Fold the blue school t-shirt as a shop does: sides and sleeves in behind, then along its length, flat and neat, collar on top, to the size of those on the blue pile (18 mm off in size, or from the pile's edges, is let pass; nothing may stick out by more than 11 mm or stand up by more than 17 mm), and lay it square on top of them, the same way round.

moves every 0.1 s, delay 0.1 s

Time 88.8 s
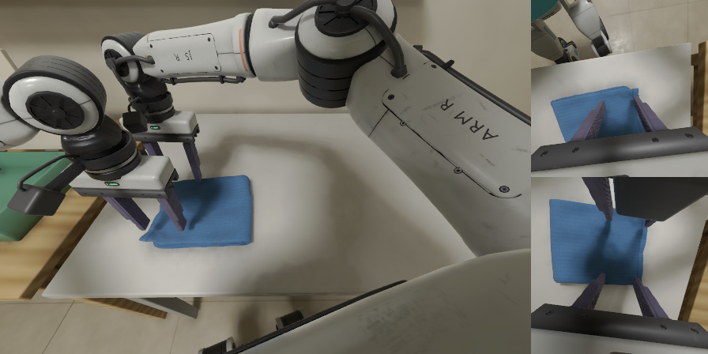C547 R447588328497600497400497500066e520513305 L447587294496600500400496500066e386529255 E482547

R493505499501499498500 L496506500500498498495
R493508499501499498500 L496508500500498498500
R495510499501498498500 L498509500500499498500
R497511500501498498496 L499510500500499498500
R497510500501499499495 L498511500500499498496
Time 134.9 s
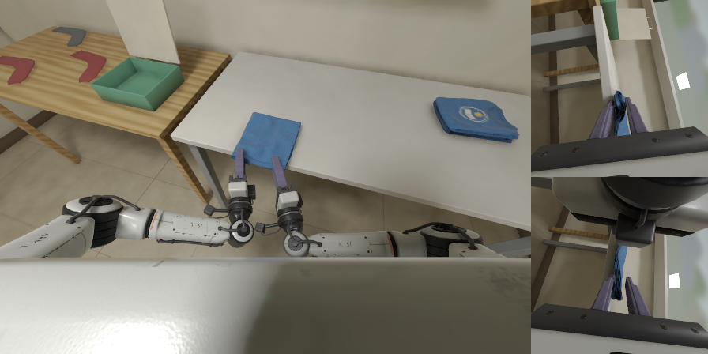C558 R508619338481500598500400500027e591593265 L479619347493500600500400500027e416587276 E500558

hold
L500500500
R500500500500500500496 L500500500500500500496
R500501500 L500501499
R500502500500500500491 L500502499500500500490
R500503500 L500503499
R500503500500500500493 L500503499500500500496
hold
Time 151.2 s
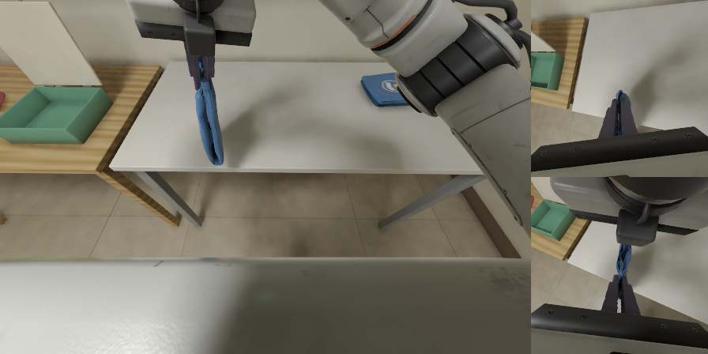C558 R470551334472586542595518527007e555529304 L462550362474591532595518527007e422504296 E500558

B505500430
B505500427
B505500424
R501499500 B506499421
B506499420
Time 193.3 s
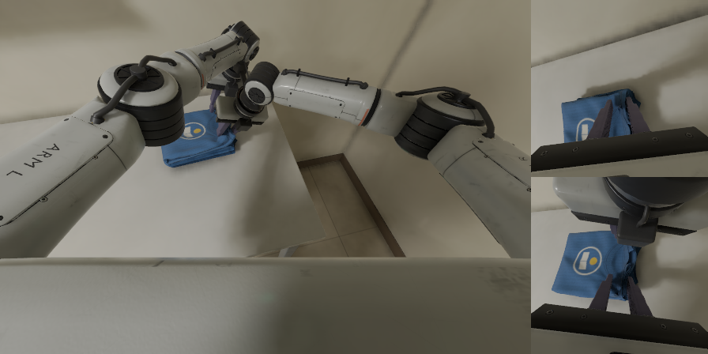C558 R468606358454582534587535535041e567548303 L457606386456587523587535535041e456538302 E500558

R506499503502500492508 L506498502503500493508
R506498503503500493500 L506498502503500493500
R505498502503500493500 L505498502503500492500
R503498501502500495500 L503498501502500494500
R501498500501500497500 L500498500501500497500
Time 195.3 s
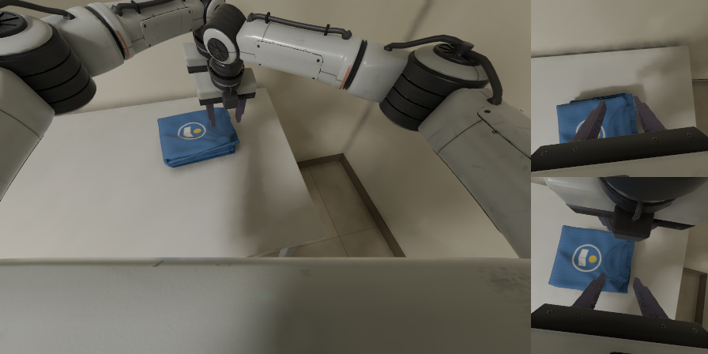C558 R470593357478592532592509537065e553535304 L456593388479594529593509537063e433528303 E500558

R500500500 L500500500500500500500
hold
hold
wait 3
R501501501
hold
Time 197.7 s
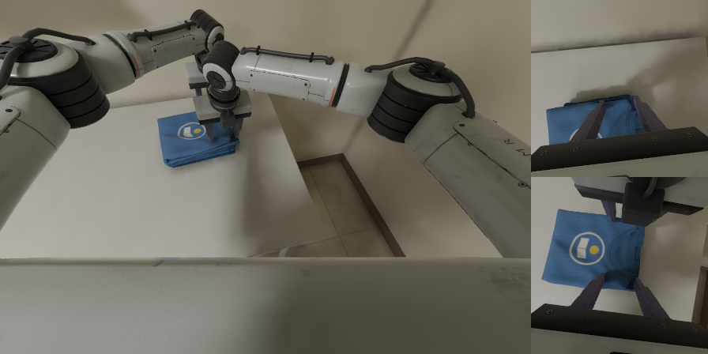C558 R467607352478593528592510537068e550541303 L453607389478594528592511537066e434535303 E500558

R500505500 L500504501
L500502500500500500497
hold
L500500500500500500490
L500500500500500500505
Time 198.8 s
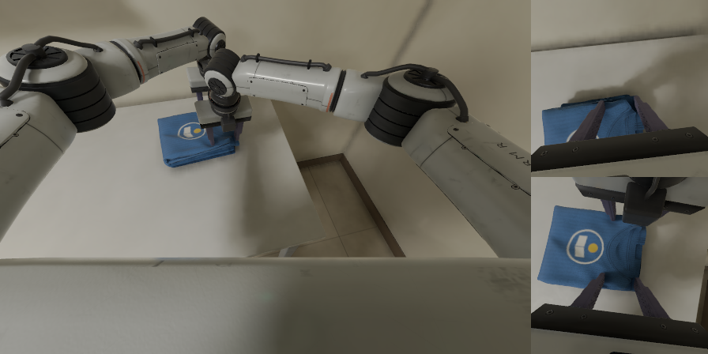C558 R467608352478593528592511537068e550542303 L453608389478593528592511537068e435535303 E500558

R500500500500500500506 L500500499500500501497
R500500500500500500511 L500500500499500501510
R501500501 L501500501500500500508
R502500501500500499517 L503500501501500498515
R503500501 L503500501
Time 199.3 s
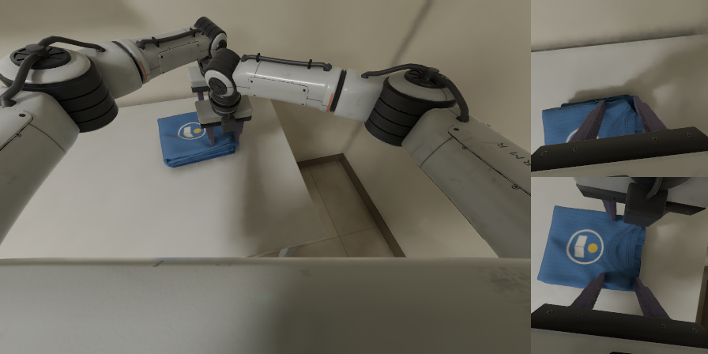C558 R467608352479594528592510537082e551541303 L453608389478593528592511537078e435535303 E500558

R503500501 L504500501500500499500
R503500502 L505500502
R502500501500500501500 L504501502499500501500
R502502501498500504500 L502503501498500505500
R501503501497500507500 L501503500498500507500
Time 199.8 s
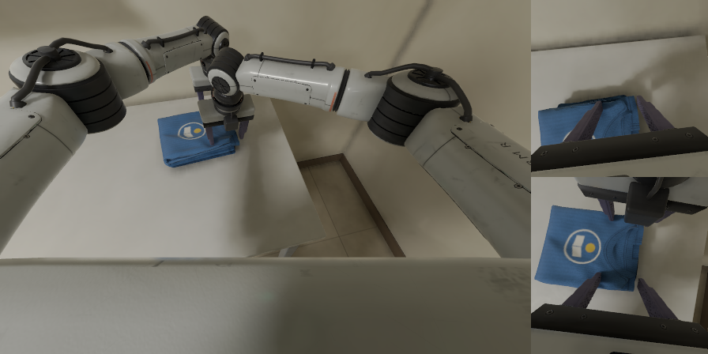C558 R469608353477593528592511537085e552542303 L455609390477594527592512537081e438536304 E500558

R501502500498500506500 L501502500499500505500
R500501499499500503500
L499500500500500501500
hold
hold
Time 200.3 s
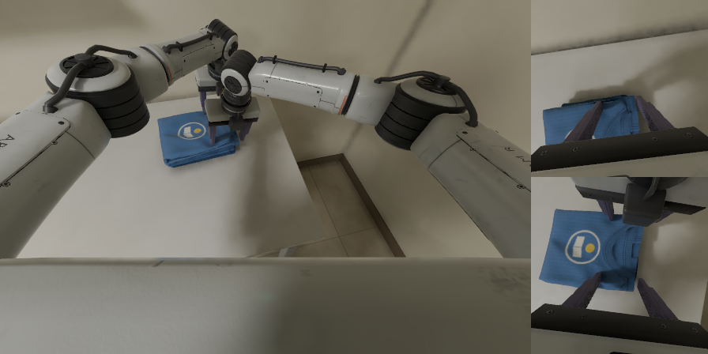C558 R469609353471592525591519536085e556544303 L455609390471592525591518536081e447538303 E500558

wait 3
R500500500500500500494 L500500500500500500495
R500500501500500501489 L501500501499500501490
R501500501
R502500500499500501486 L503500500500500501493
R501500500
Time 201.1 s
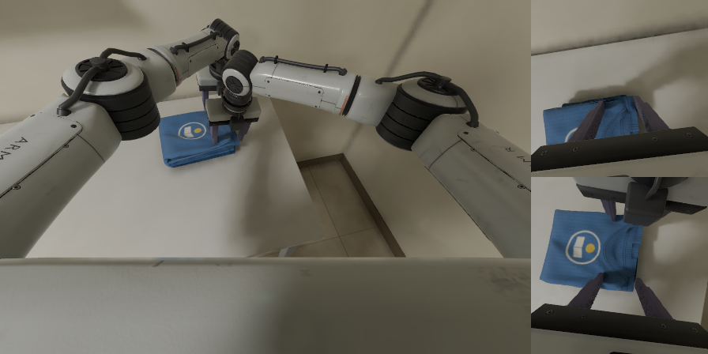C558 R469609353470592525591520536071e557545303 L456609390470592525591520536067e451538303 E500558

R502500501500500501496 L502500501500500500497
L502501501
R502500501 L503501501500500501497
Le519504496
hold
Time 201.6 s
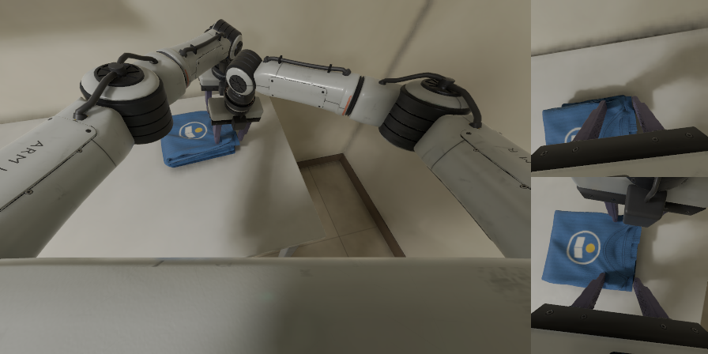C558 R470609354469592525591521536067e558545303 L457609390469592525591521536061e456539302 E500558

hold
R500501500
hold
L500500500500500500503
Le504501499
hold
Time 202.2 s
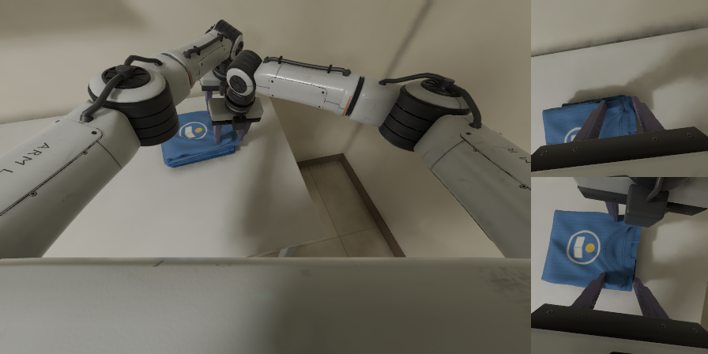C558 R470609354469592525591521536067e558545303 L457609390469592525591521536061e458540302 E500558

hold
hold
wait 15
R500500500499500501497 L499500499499500501494
R499500500499500502493 L498500498499500502490
R498500500 L499500498e500514498
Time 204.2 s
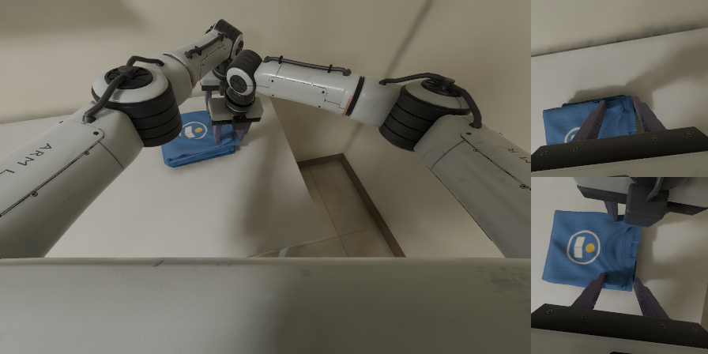C558 R470609353468592524591522536067e558545303 L456609390468592524591522536064e459540301 E500558

R498500499500500501490e501499500 L500500499500500501490e499512499
R498499499499500502500e501496499 L500499500500500500497e501500499
R499499500499500502497e501499499 L499498500500500500500e508493498
L499501499e508496498
Le504499499
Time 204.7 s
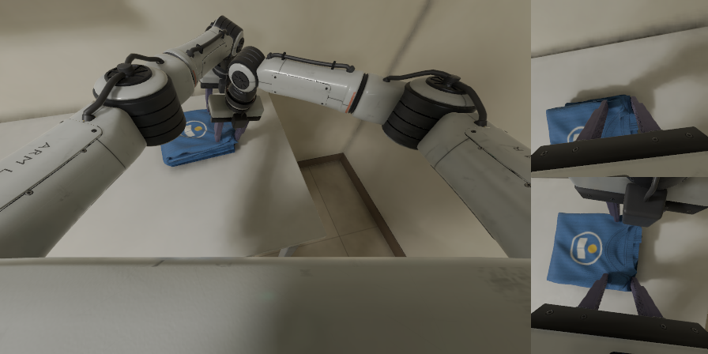C558 R469608353465591523590525536054e559545303 L456608390467591524590523536054e461540301 E500558

Le501499501
Le499499501
Le499499501
R500500500500500500503 Le500499501
Le500499501
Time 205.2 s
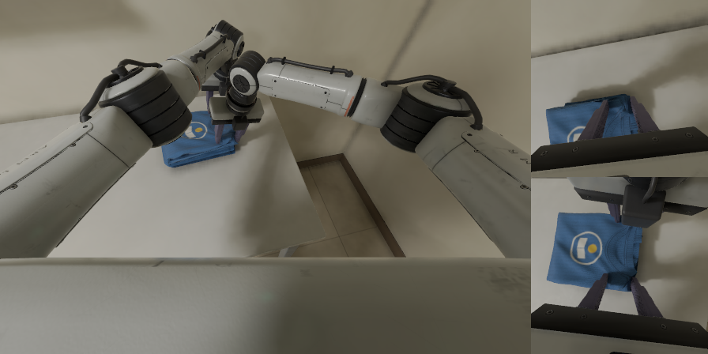C558 R469609353465591523590526536054e559546303 L456609389467591524590524536050e461540301 E500558

Le499500501
R500500500500500500497 Le499500501
Le500500500
Le500500500
R500500500500500500496 Le500499501
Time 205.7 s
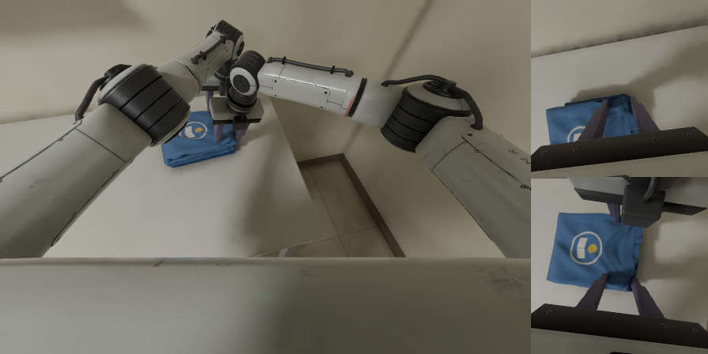C558 R469609353465591523590526536057e559546303 L456609389467591523590524536050e461539301 E500558

R500500500500500500509
hold
hold
hold
R501500501501500498497 L504500504502500498500e479516502
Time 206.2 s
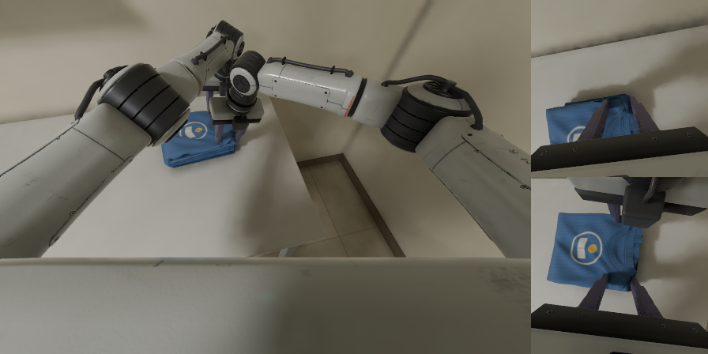C558 R469609353465591523590526536056e559546303 L456609389467591524590524536050e461539301 E500558

R502499503502500497500 L506499503504501496500e458533504
R503499504502500497500 L503500498505501495500e456536501
R505499504503500496500 L503498499506500494500
R505499504503500495500 L505499500506500494500
R505499504503500495500 L506498501506501494500
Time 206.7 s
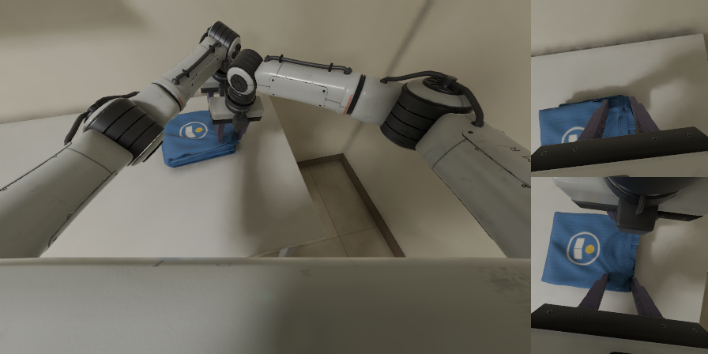C558 R471609355470592527591519537054e557543304 L458608390474591532592513537050e442555301 E500558

R505499505503501495500 L505498501506501494500
R505498505503501495500 L506498501506500494500
R506499504503500495500 L506499501505500495500
R506500504 L506499501503500496500
R505500505502500498500 L505500501
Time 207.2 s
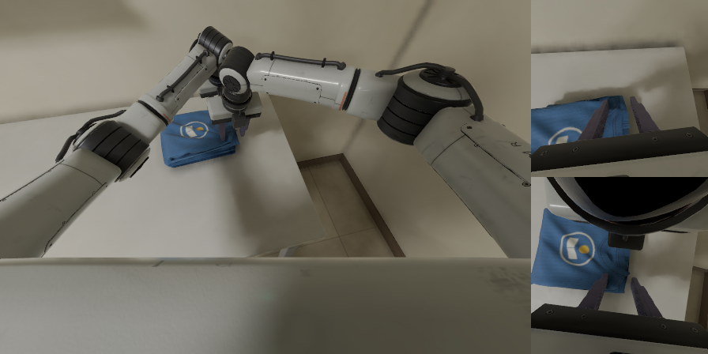C558 R474608357479592532593508537054e556541304 L461607390484589542593500537050e435561298 E500558

R505500505 L506500501501500499500
R505500504 L506500501
R505500505501500500500 L506500501
R504500504 L505499501
hold
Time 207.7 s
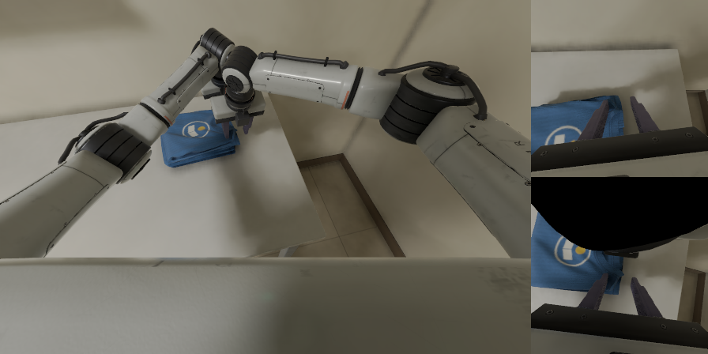C558 R476608360480592534593506537054e557541304 L464607391485589543593498537050e437561298 E500558

hold
L500501500
hold
R500497500 L500498500
R500492500 L500492499499500499500
R501487499 L498486499498500499500
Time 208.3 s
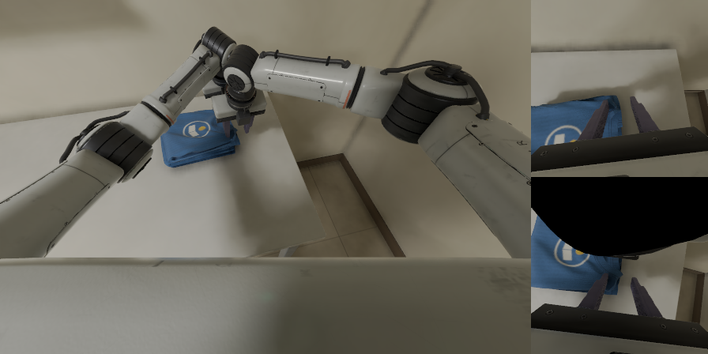C558 R477606360480592534593506537054e557540304 L465606391486589543593497537050e437560299 E500558

R501485498500500499500 L496484498497500499500
R501484497 L494484497497500499500
R501482496500500499500 L491484496497500499500
R502483496 L489484495497500499500
R502485494500500499500 L486485494497500499500
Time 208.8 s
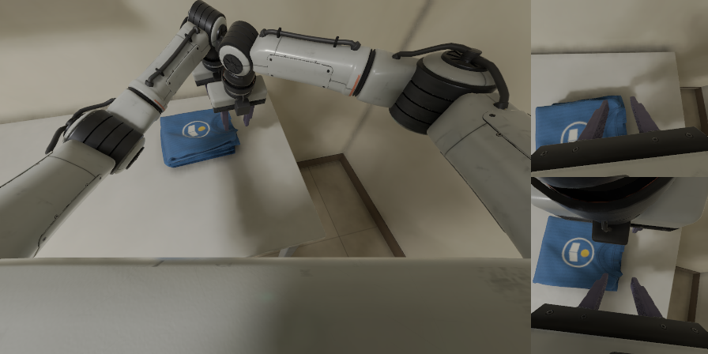C558 R477597358481592534593505537054e558536304 L461597389487592538593498537050e434555300 E500558

R503487493e503489501 L484488494497500499500
R503488493499500499500 L482490494497500499500
R503490494 L483491494497500499500
R503493494 L484493494
R502496495 L489496496499500500500
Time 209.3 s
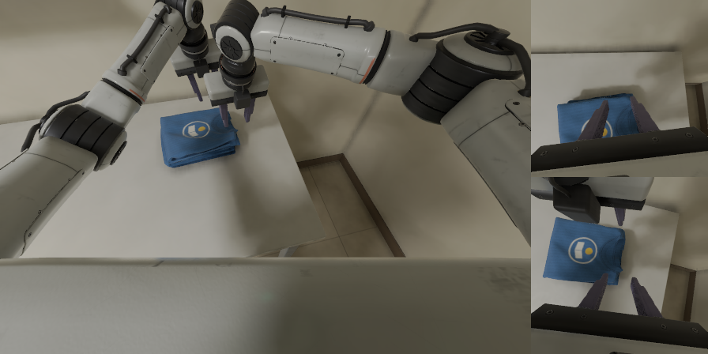C558 R479591355483593534593504537054e561532304 L452591385489594534593497537050e427554300 E500558

R501498498500500499500 L495499498499500500500
hold
hold
hold
L498500495499500500506
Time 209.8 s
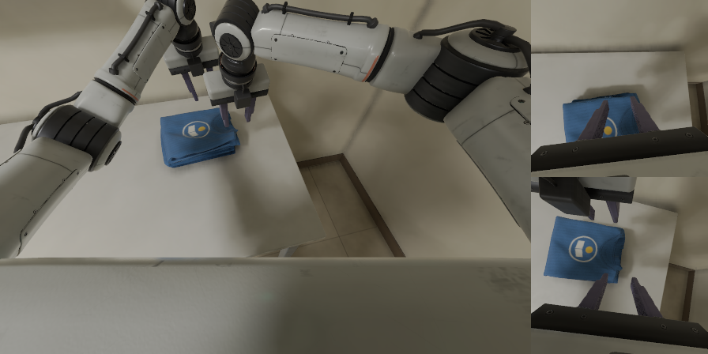C558 R479591354483593534593503537054e561531304 L450591385489594533593498537050e427554300 E500558

L495500489498500499510
L492501487498500499500
L491502486497500499515
L492502485497500499500
L492503484496500499505
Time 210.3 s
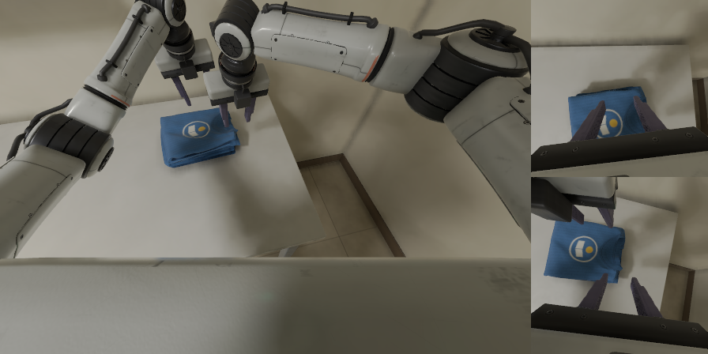C558 R479591354483593534593503537054e560531304 L447591378491595529593498537065e421557297 E500558

L491504483496500499500
L491504484496500499505
L491506484496500499500
L491507485496500499504
L491508486495500499500
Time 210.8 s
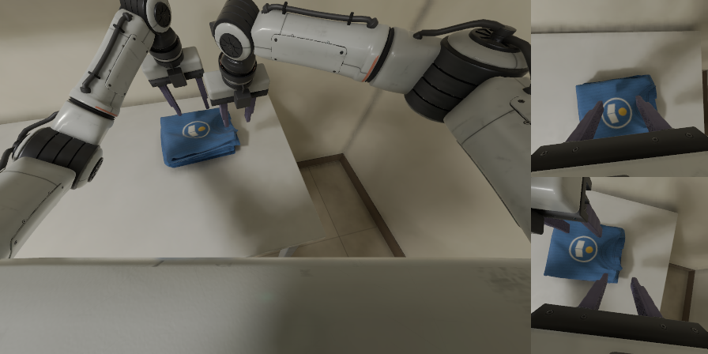C558 R479591354483593534593503537054e561531304 L442594369493597522593498537080e415561294 E500558

L492509487495500499505e490503495
L493510488496500499500e486500494
L492511489496500499500e485497494
L493512490496500499500e487496495
L494513491496500499500e489497496
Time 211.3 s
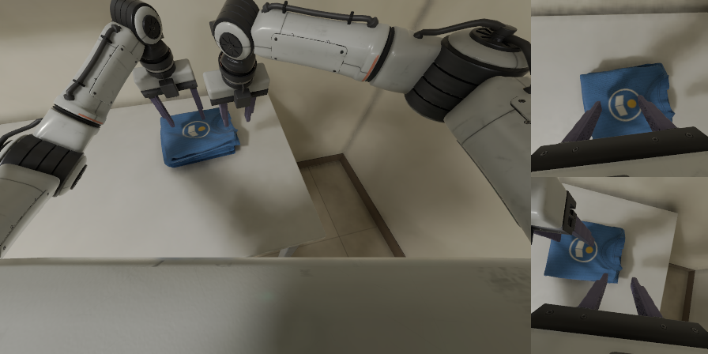C558 R479591354483593534593503537054e561531304 L438599363495599515593499537085e409561291 E500558

L495513493496500498500e493500497
L495512494496500498500
L496512495497500499500
L496512497498500499500
L497511498498500499500
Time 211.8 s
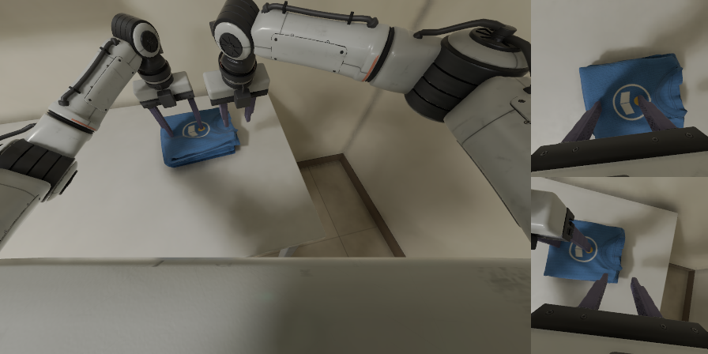C558 R479591354483593534593503537054e560531304 L435607359497600508593499537085e405562289 E500558

L498509498498500500500
hold
L499502499
hold
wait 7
L498502499499500500500
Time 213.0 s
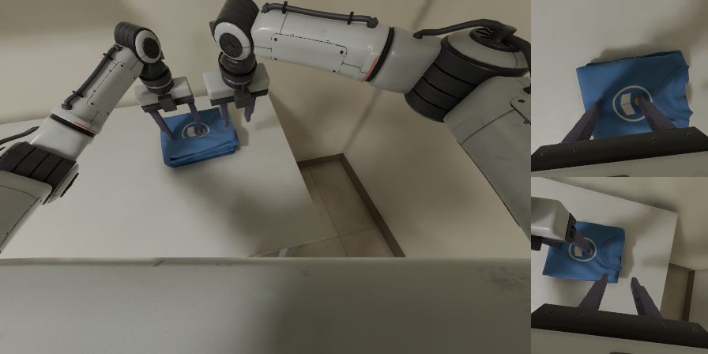C558 R479591354483593534593503537054e560531304 L434609359497600507593500537085e405562289 E500558

L497502499
L497501499
L496501498
L496502498
L496502498
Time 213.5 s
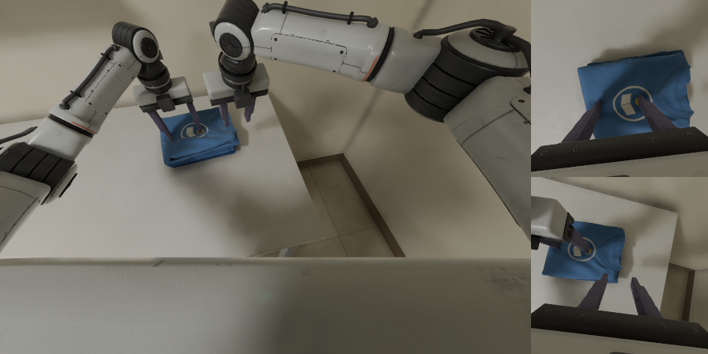C558 R479591354483593534593503537054e560531304 L433609358498600507593500537085e405562288 E500558

hold
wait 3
L499501500
L500499500
L500495500
L500491500
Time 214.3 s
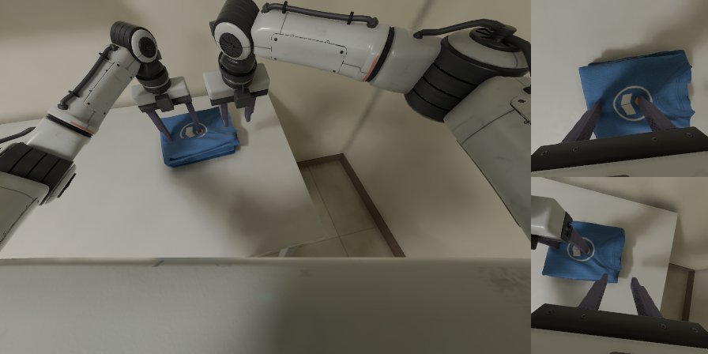C558 R479591354483593534593503537054e560531304 L433608358498600506593500537085e405562288 E500558

L499488500500500500490
L494488498501500499490e491492498
L487490495501500499470e482490493
L481493492501500498500
L478496491501500496487
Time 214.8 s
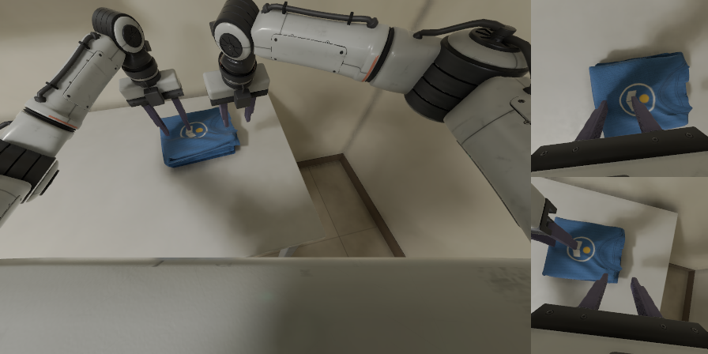C558 R479591354483593534593503537054e560531304 L428602356499600508593498537055e398558286 E500558

L478499492501500495500
L480502493502500494492
L486504494502500493500
L491505496502500493500
L495507498502500495500
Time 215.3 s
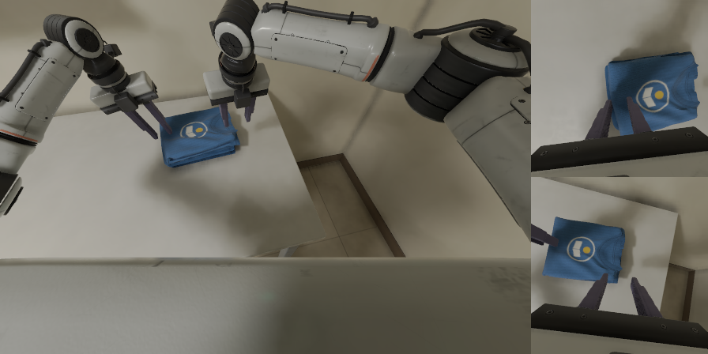C558 R479590354483593534593503537054e561531304 L419603352510599511592487537035e390560278 E500558

L498509499501500497500
L500510500
L500510500
L500508500
L500506500
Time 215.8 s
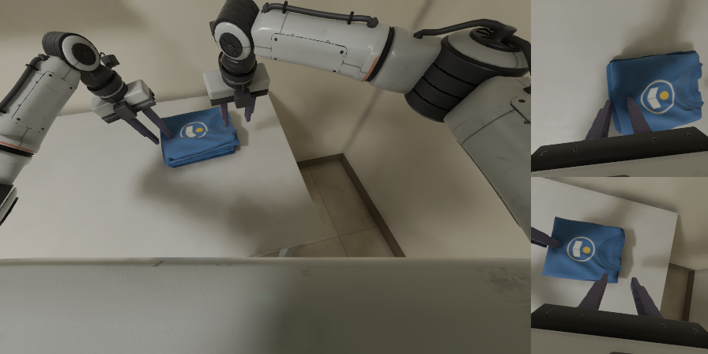C558 R479591354483593534593503537054e561531304 L418608352514598512592483536035e388562275 E500558

L500504500
L500503500
L500502500
hold
hold
L501501500501500499497
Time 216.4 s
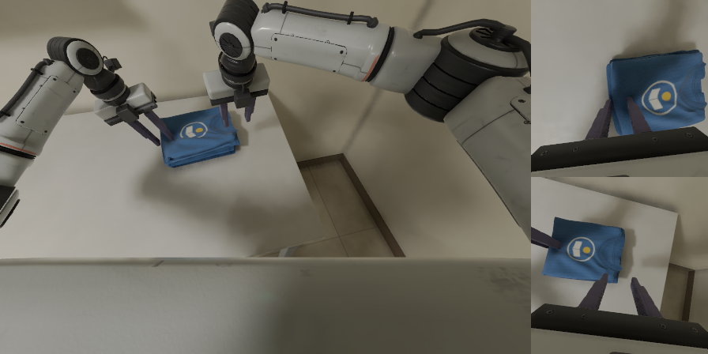C558 R479591354483593534593503537054e560531304 L418610352514598512592483536035e388563274 E500558

L502501501
L502501501501500498500
L503501501
L502501501500500499497
L502501501500500500500
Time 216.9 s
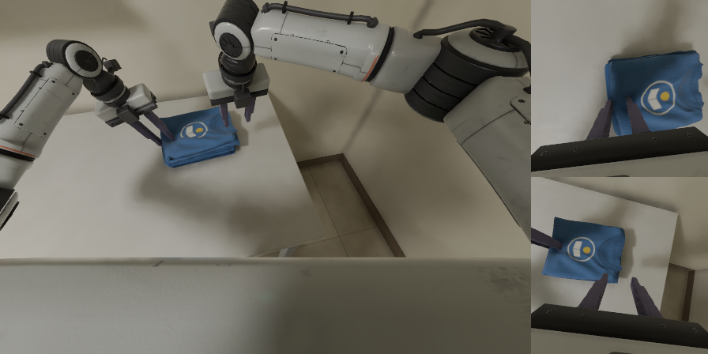C558 R479590354483593534593503537054e561531304 L419610352516598514591480536029e388564274 E500558

L501501500500500501497
L501502500
L500502500500500500497
hold
L500502500499500500497
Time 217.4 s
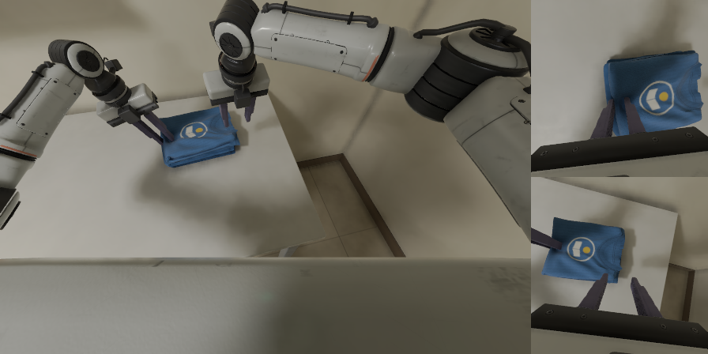C558 R479590354483593534593503537054e560531304 L419610353516598514591480536024e388564274 E500558

hold
L499502500500500500497
hold
L499502499500500501497
hold
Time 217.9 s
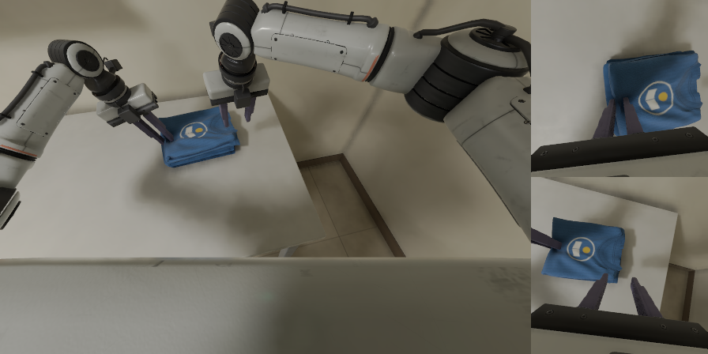C558 R479590354483593534593503537054e560531304 L419610353516598514591480536017e388564274 E500558

L499502500499500500497
hold
L499502500500500501497
hold
hold
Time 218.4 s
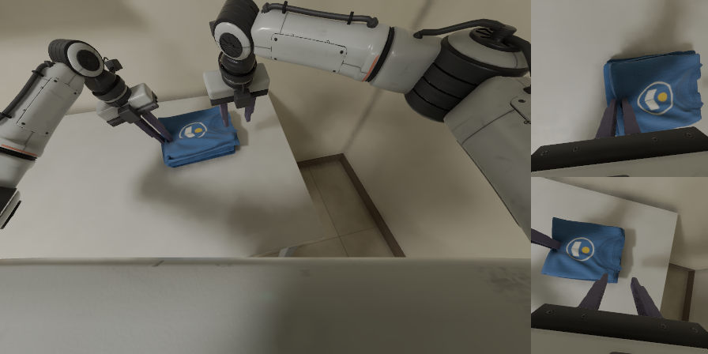C558 R479590354483593534593503537054e560531304 L419610353516598514591480536014e388564274 E500558

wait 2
L500501500500500500496
hold
L499501500499500500497
hold
L500502500500500500497
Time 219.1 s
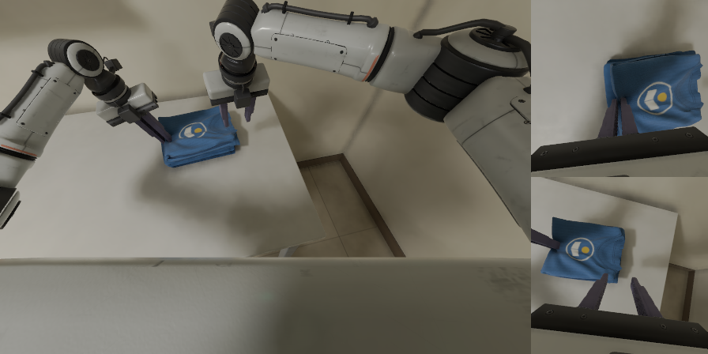C558 R479590354483593534593503537054e560531304 L419610353516598513591480536008e388563274 E500558

hold
hold
hold
L500501500500500499500
L500500500501500498505
L499499500501500497500
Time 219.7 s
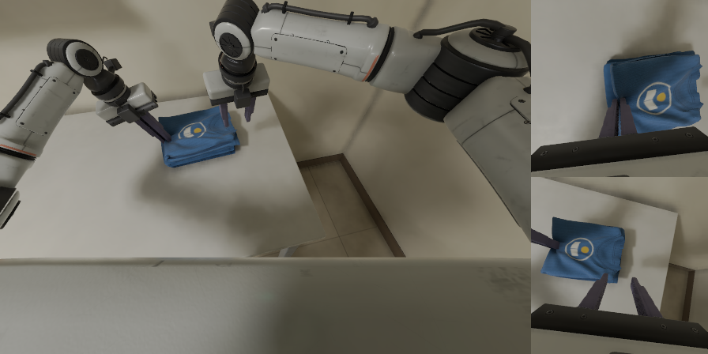C558 R479590354483593534593503537054e560531304 L419609353517598514591479536006e387564273 E500558

L499498499501500496500
L498497499502500495500
L497497499502500495500
L497497499502500495500
L496497499502500494500
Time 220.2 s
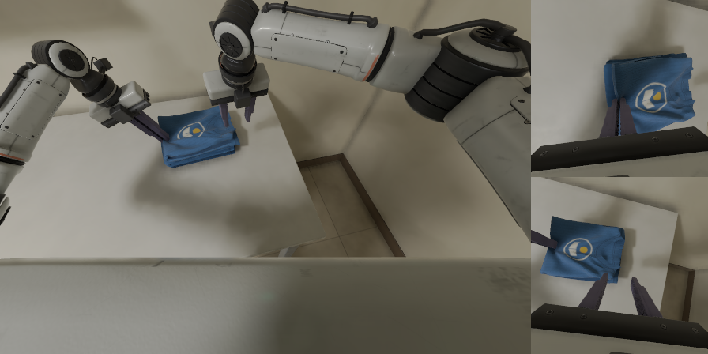C558 R479590354483593534593503537054e561531304 L419608352524596517589471535005e385564271 E500558

L495498498502500494500
L495498498502500495500
L495499498502500495500
L495499498502500496500
L495500498502499496500
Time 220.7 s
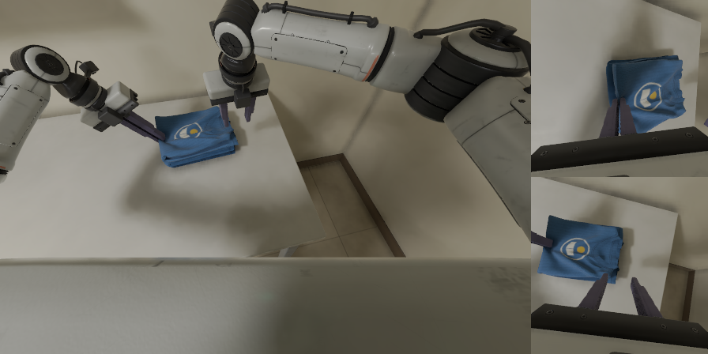C558 R479590354483593534593503537054e560531304 L416607351535591521585460534005e381565265 E500558

L496499499501500497500
L497500499
hold
hold
hold
hold
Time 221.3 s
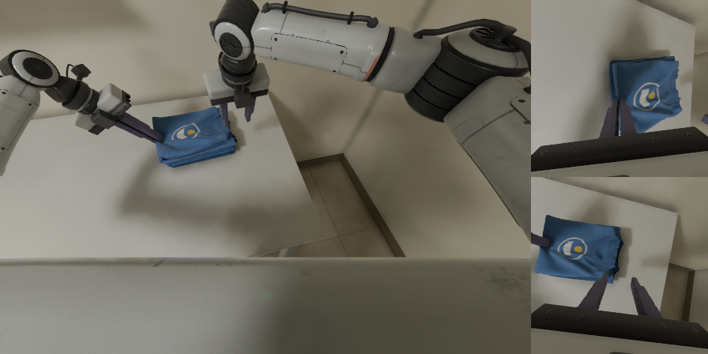C558 R479591354483593534593503537054e561531304 L415607351538590522584457533005e381565264 E500558

L501501500501500499500
L501502500
L500503500500500499500
L500503500500500499500
L501504500501500499500
L500504500501500499500
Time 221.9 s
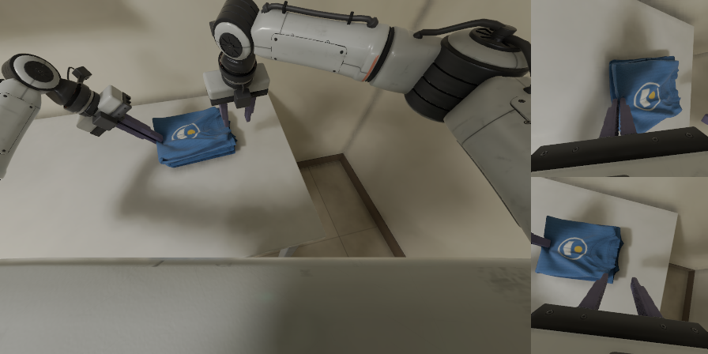C558 R479591354483593534593503537054e560531304 L415608351539589523583455533005e380566262 E500558

L500503501500500498500
L501502501500500499511
L501502500
hold
hold
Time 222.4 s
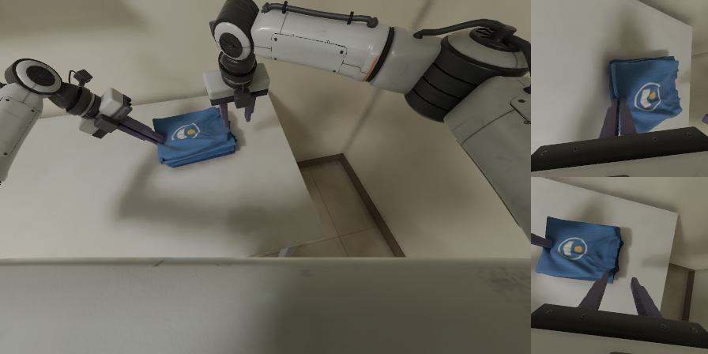C558 R479590354483593534593503537054e560531304 L415609351541588524582453533005e380566262 E500558

hold
hold
hold
hold
L501499501500500500510
L501497501500500500518
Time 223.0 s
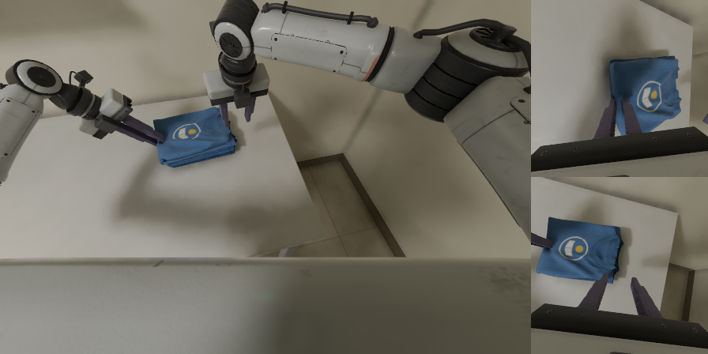C558 R479591354483593534593503537054e561531304 L415609351541588524582453533025e380566262 E500558

L500497500
L500497500500500500504
L500496500
L499496500
L498497499
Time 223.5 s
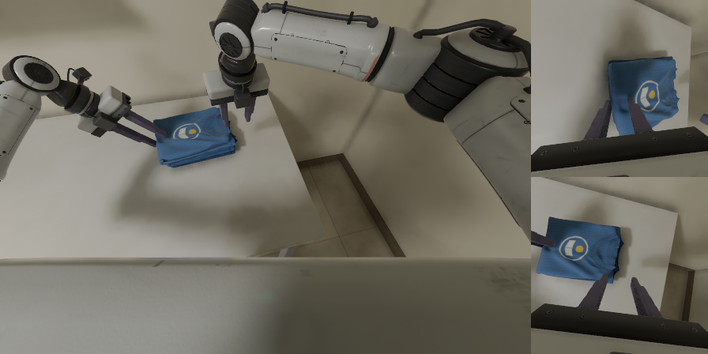C558 R479591354483593534593503537054e560531304 L415607351541588524582453533038e380565262 E500558

L498497499
L498495499500500501500
L497493499500499503500
L496492499500499504500
L496491500499499505500
